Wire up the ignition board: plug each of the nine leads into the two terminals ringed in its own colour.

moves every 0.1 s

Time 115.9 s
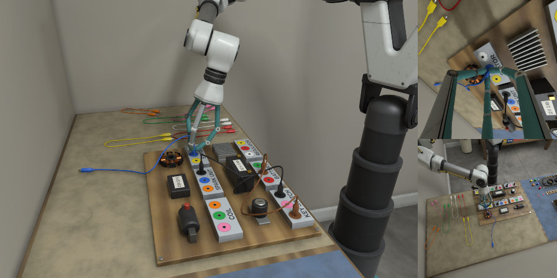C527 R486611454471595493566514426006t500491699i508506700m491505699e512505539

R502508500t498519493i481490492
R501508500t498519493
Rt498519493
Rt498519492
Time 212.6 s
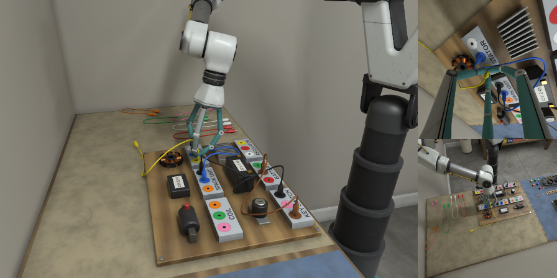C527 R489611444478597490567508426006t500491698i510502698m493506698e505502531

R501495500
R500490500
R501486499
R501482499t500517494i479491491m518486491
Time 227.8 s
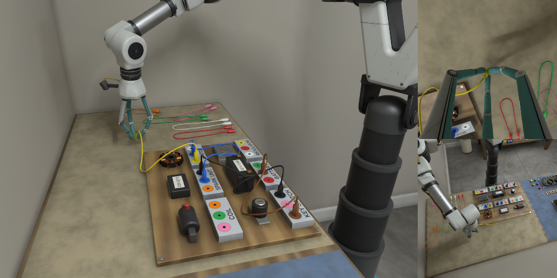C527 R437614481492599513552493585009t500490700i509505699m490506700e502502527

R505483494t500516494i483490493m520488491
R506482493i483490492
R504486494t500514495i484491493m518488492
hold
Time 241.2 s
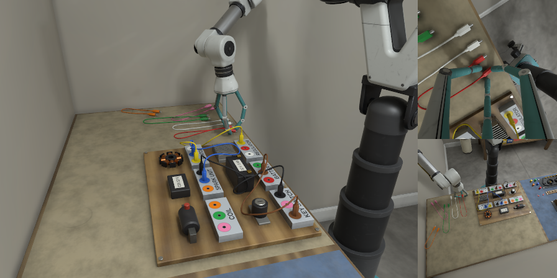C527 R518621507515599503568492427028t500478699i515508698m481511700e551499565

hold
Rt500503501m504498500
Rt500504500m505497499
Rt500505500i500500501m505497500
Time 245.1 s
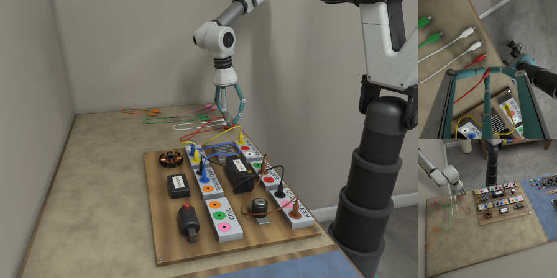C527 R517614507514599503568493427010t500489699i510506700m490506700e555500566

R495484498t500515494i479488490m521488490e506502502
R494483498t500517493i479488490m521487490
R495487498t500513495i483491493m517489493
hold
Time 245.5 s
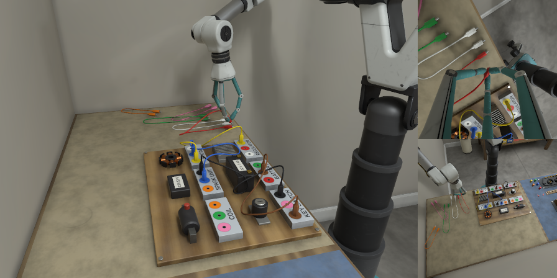C527 R515609507514599503568492427007t500490698i508505699m491505699e557500566

Ri484490493m517488492
hold
hold
hold
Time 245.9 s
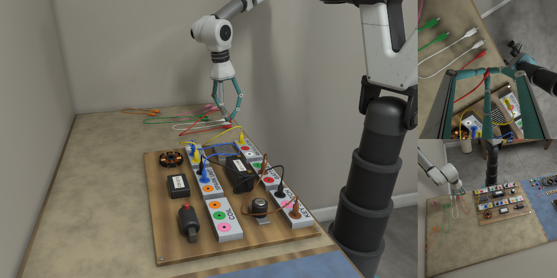C527 R515609507514599503568492427007t500490698i508505699m491505699e556500566

hold
R500488499
R499477498
R497462497500499500500
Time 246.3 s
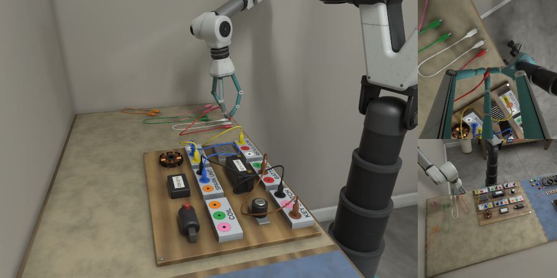C527 R514605507514599503568492427007t500490698i508505699m491505699e558500567

R495450496500498501500e515499505
R494440495499497501500e516503504
R494434496499495502500i484491493m517487492
R494431496499493503500t500515495i482489492m519485491
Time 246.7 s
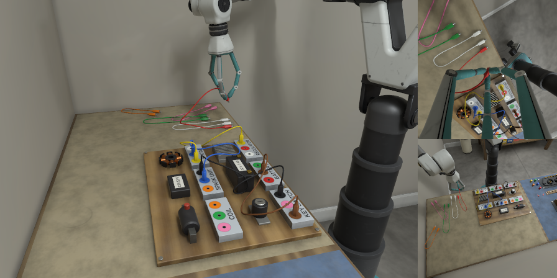C527 R512586505512599503571493430007t500490698i508505699m491505699e562500568

R494430496499492504500t500517494i479488491m521484490e509502502
R494430495498491504500t500518493i477486490m524483488e503503500
R494430495498490504500
R494430496498489504500i479487490
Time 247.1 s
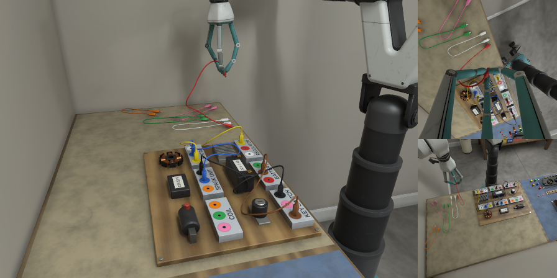C527 R509563504507600502578495438006t500490699i507505699m490504699e564501568

R494430496498489504500
R494430496497488504500
R494430496497488504500
R493430496497488505500e506449499
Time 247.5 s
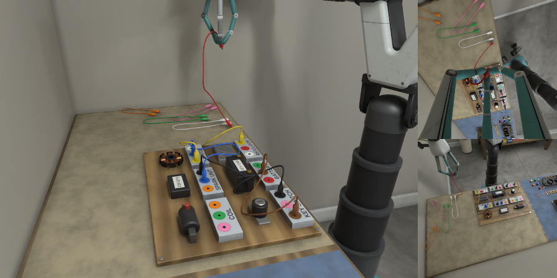C527 R507540503502600499586498449006t500490699i507505699m490504699e559499567

R491432494496487505500e509438497
R482439490496486505500e505437496
R470446484496485506500e490448491
R455466478495485506500e477463487
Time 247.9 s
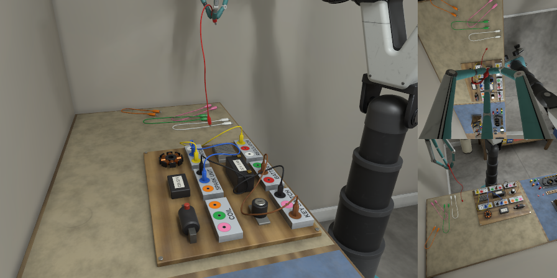C527 R500523500497600494593500462006t500490699i507505699m490504699e559483566

R444489476495486506500i480486490e468484487
R440505476494486505500e461500486
R441517476494486505500e459515487
R448530477494486505500
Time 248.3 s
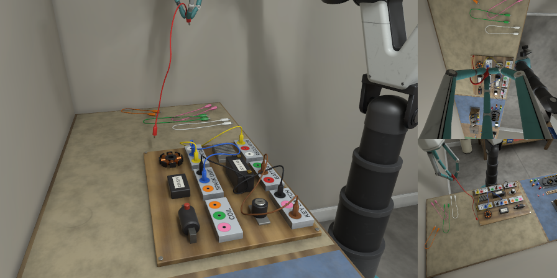C527 R480525492494599487597503477006t500490699i507505699m491504699e546481561

R459541479495487505500
R485547478495487505500
R512546476494487505500
R537539474494488504500
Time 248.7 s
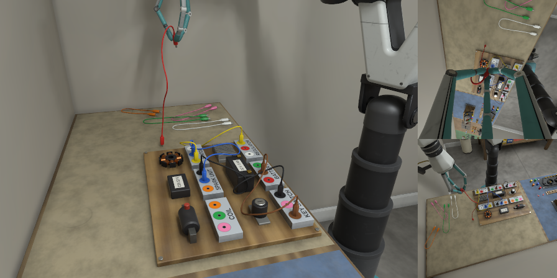C527 R475540485492598481599507492006t500490699i507505699m491504699e542484560

R552531474494488504500
R559528475494489503500
R559529476494489502500
R556535478494489501500
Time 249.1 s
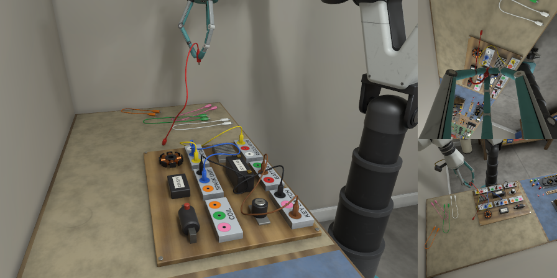C527 R493550476491596474599510505006t500490699i507505699m491504699e554478563

R551541480495489501500e527497507
R544549483495490501500t499513495i488490494m517488492
R538555485495491501500t499513495
R532559487496492501500t499516494i485488493m520486491
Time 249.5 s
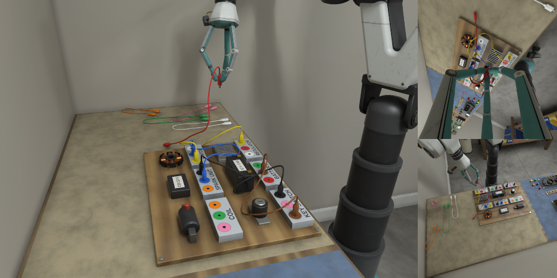C527 R507567470493594467598512515007t500490699i508505700m491504699e560478565

R529561488497493501500t499518493i482487491m522485489
R528561488t499520492i480486490m524484488
R529559488t499520492e479512498
R529552488499499500500t499519493
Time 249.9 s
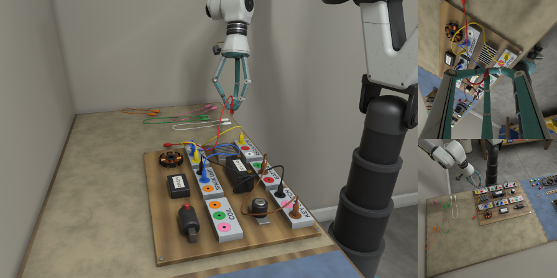C527 R516587467494594465597513520006t500490698i507504699m491504699e555480564

R528545488t499519493
R526537489
R524530490t499516494i484488492m521486490
R520522491t499513495i488490495m518488492
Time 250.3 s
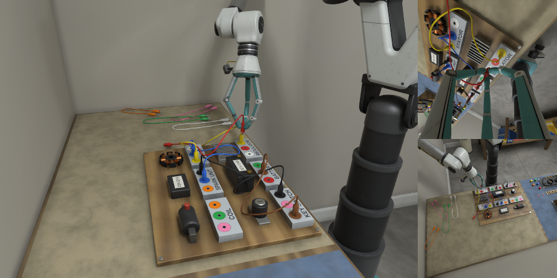C527 R524599463495593464597513520006t500490698i508504700m491504699e548485563

R516516493t499513495
R510509495t499514495
Rt499515495m517487492
hold
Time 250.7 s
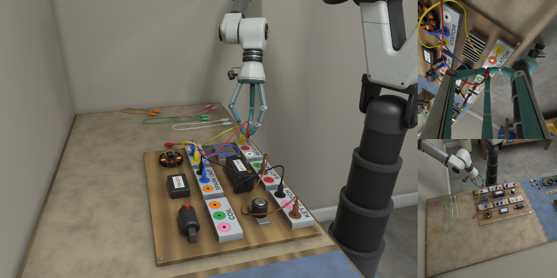C527 R527602462495593464597513520007t500490698i508504700m491504699e544487562

hold
hold
hold
hold
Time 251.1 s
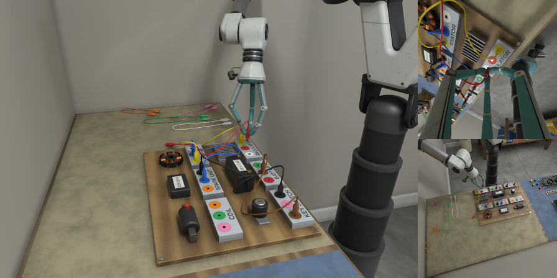C527 R527602462495593464597513520007t500490699i508504700m491504699e544488561

R500507501501501499500
R498514504501502498500
R498517504
R498516502501501499500t499515495i487491494m517486492
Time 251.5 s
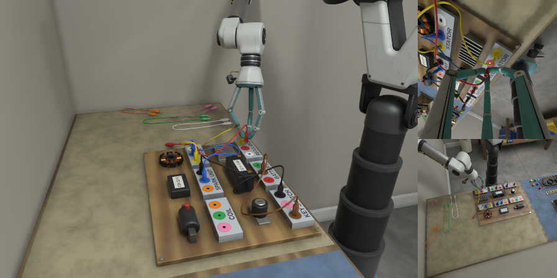C527 R526607463496594465598511518007t500490699i508504700m491504699e543489561

R500512500
R501510499
R501508499
R501508499
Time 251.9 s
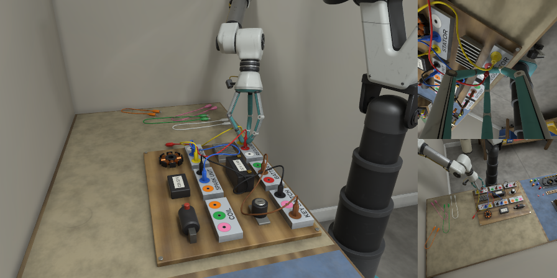C527 R526610463496594466598511518007t500490699i508505700m491504700e540491560

hold
Rt499517493i485490493m520485490
Rt499518493i483488492m522484489
R502502499t499520492i480487491m524482488
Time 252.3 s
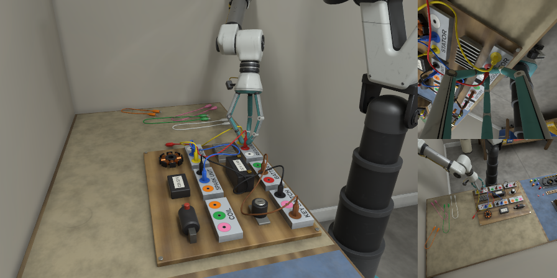C527 R526611463496594466598511518006t500490698i508505700m491504699e540491560

Rt499519492m524482487
Rt499519493
R501503499t499519493i481487491
R501506499
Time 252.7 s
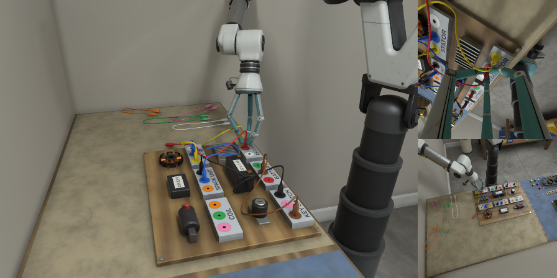C527 R526611463496594466598511518006t500490698i507505699m490503699e540491560

R501509499
R501511499t499519493m524484488
R501511499t499519493i482486491
Rt499519493i483486491
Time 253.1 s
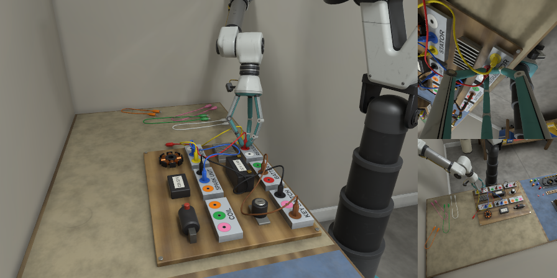C527 R526613463496594465598511518006t500490698i506505699m490503699e539492559

Rt500518493i477486488m526488488
hold
hold
R502501499
R502497499
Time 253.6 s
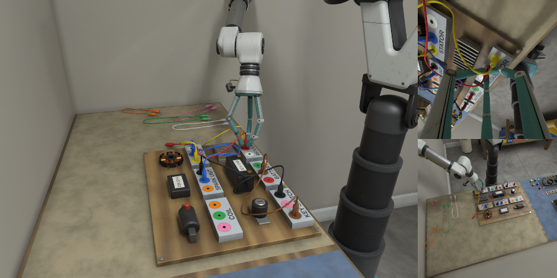C527 R526613464495594466598511518006t500490698i506505698m490503699e539492559

R502497499
R502497499
hold
Rt500516494i480487490m524488489
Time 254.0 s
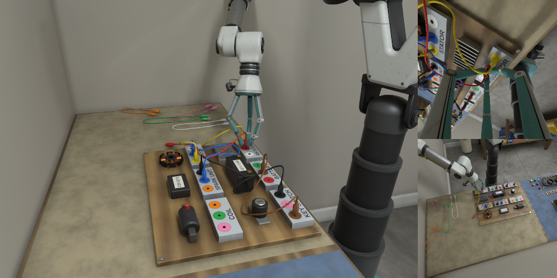C527 R526612464496594466598511518006t500490698i506505699m490503700e539492559

Rt500518494i478486489m526487488
hold
Rt500495499i504503499m496503499
Rt500496498
Ri504503499m495503499
Rt500494500i506503500m494503500
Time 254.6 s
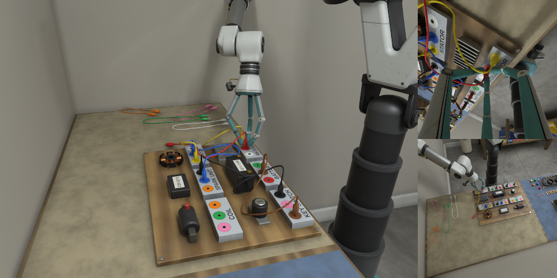C527 R526612464496594466598511518015t500486696i510508698m486506699e539492559

Rt500493502i506502501m493504501
Rm495504501
Rt500497502i502500502m498503501
Rt500498501
hold
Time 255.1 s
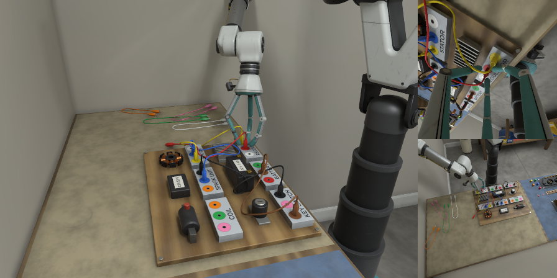C527 R526612464496594466598511518028t500478699i515509700m480511700e539492559

hold
R501489498501500500500
R501476498504500499500
R499460496510498498500
R497449495517494497500
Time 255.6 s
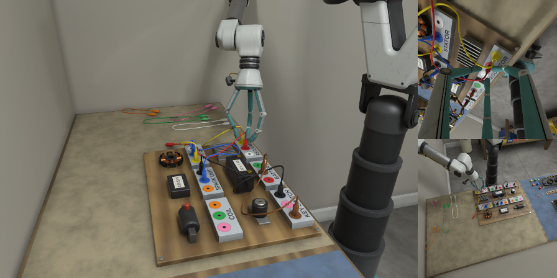C527 R526606464497595470598509519028t500478699i515509700m480511700e540490560

R489444496522488498500
R481446499525482498500
R470455502526477499500
R461466505525473501500
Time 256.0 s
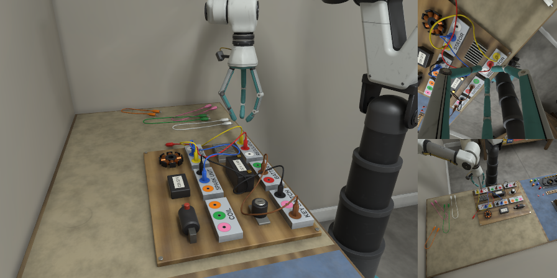C527 R520590465502600495593500537028t500478699i515509700m480511700e529497554

R451478508520469502500
R445487511515466503500
R441494515509462502500
R439498517504460502500
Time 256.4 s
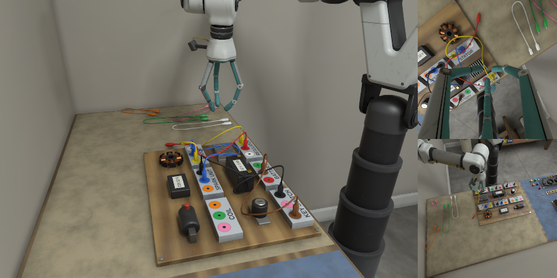C527 R503584469498599513573493568028t500478699i515509700m480511700e519504546

R437504518501458501500
R437511518500458501500
R441524516500460501500
R448536514500463501500
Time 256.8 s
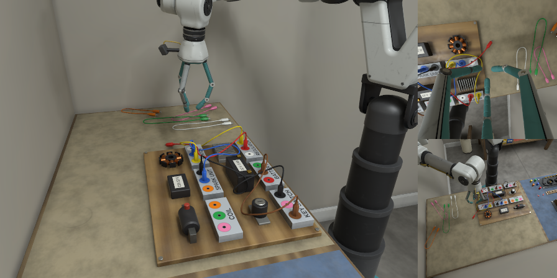C527 R481588475492599512535492593028t500478699i515509700m480511700e520503548

R461544511500468501500
R473547508500475501500
R483544506500483501500
R489538504500490501500
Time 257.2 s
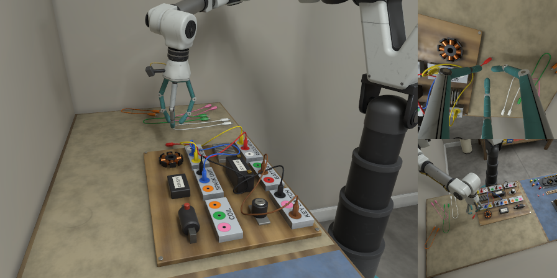C527 R469603478489599509505492600028t500478699i515509700m480511700e519506546

R493530502
R496522501
R498512500
R500505500
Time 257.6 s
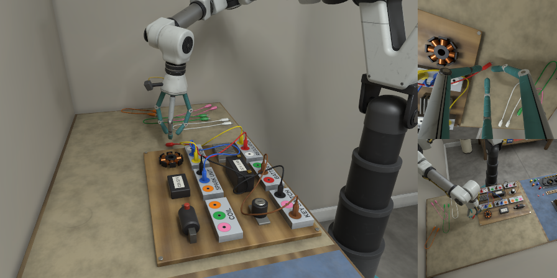C527 R467612479488599508501492600028t500478699i515509700m480511700e518508545

hold
hold
hold
R500508499499503501500e498498499
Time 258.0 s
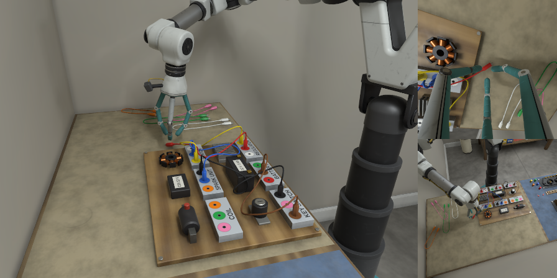C527 R467612479488599508501492600028t500478699i515509700m480511700e518508545

R499516498499506501500
R498521498499506501500
R499520498
R500514499500502500500
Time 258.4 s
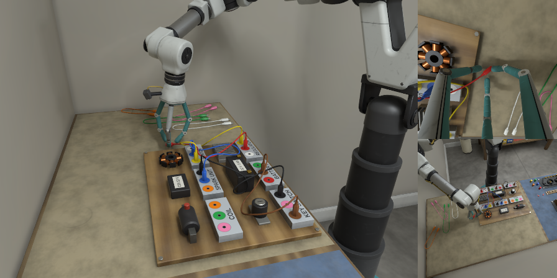C527 R466619478488599508507493600028t500478699i515509700m480511700e516510543

R501508499
R501504500
R501503500
R500503501
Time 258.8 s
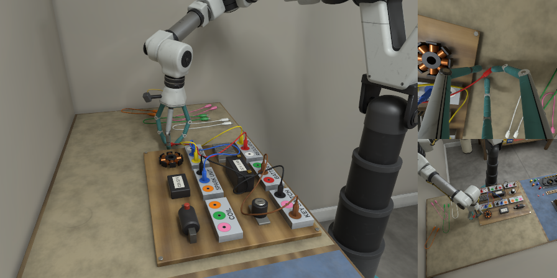C527 R466621478487599508507493599028t500478699i515509699m480511700e515511542

R500503501
hold
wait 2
Rt500502501m504498501
R502502500
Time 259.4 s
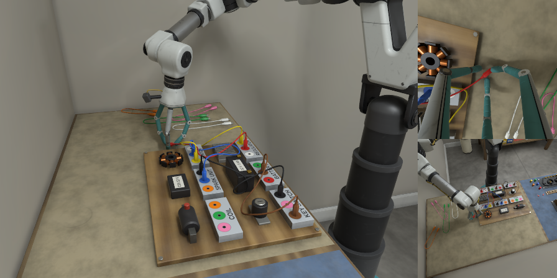C527 R465621479487599508507493599027t500478699i514508698m481511700e515511542

Rt500502501i501500500m504498500
Rt500504500m505497499
Rt500504500i501500501m506497499
R502502500t500505500
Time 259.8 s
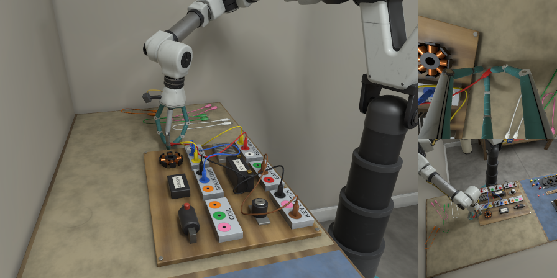C527 R465621479487599508507493599021t500482700i514508697m486508700e515511542

Rt500505500m505497500
Rt500505500i500500501m506497499
Rm506497498
Rm506497498
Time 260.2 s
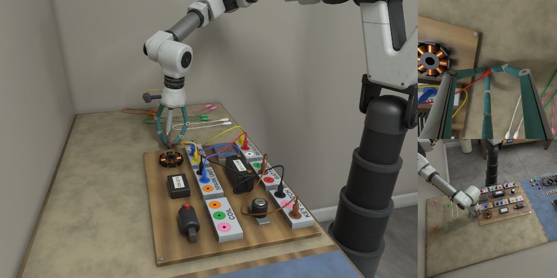C527 R465621479487599508507493599015t500488700i515508698m489506700e515511542

Rt500503499m506496498
Rt500503498
hold
hold
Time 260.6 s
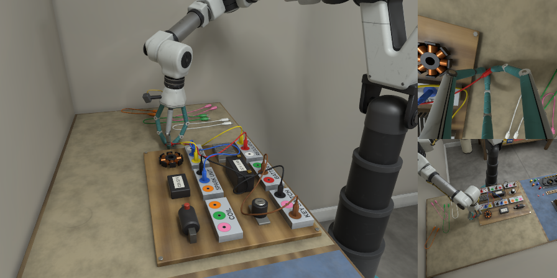C527 R465621478487599508507493599014t500488700i515508698m490506700e515511542

R502495500
R502489500
R503482499t500501500m501499499
R504479498t500502501
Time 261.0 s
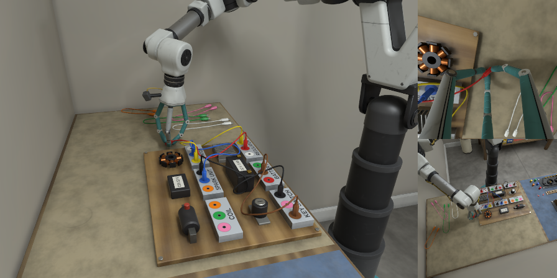C527 R466619479488599508507493599014t500488699i515508699m491506700e516510543

R505483497m499499499
Rm499498499
R502495499t500503499m500497499
Rm502496499
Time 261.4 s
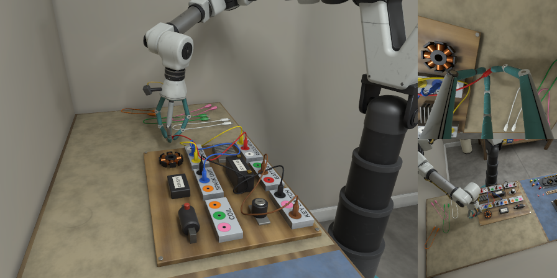C527 R466615478488599508507493599014t500489700i515508699m489506699e517509543

R501498500
hold
hold
Rt500499499i497498501m502500500
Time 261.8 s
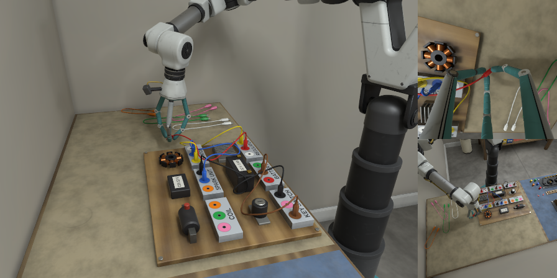C527 R466615478488599508507493599013t500490700i515508699m489505699e517509544

Rt500498499m504501500
Rt500498499m506501500
Ri497499501
Rt500501500i496499500
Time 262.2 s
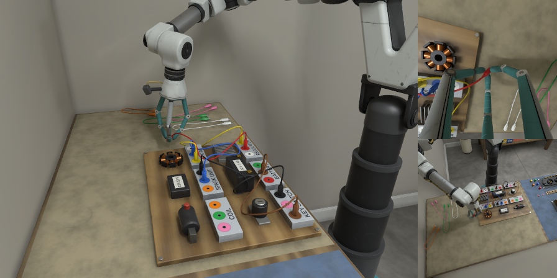C527 R466615478488599508507493599013t500487699i513507700m492507700e517509544

Rt500503501i495499500m502498499
Ri493498498m500497498
Rt500503501i492498498m497497499
Rt500504500m496496499
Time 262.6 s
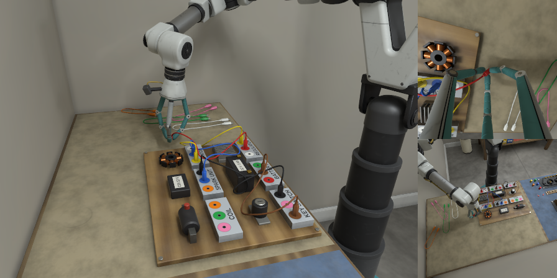C527 R466615478488599508507493599011t500488701i509507700m490505700e517509544

Rt500504498i496497498m498497499
hold
hold
hold
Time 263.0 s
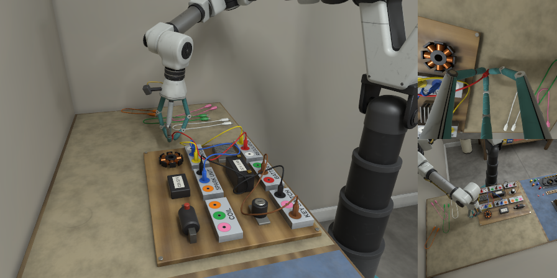C527 R466615478488599508507493599010t500489700i507507699m486504699e517509544

hold
R503494498t500506498i495494498m508500498
R505489497t500511496i489491495m514496495
R507484496t500514494i484488492m518492493
